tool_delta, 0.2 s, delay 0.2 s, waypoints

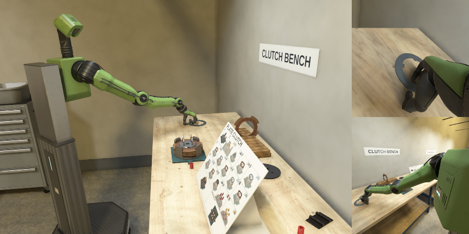R 74 650 1746, 0 100 2, 93 -1 38, 17, tips 17 24 106, 17 70 107, 7 44 75, -10 40 66. Base. Camera 646, -2 32 95, 100 5 0

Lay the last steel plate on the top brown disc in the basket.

R499500502500499502491t501505500i501491500m500500500r500500500 B500500500
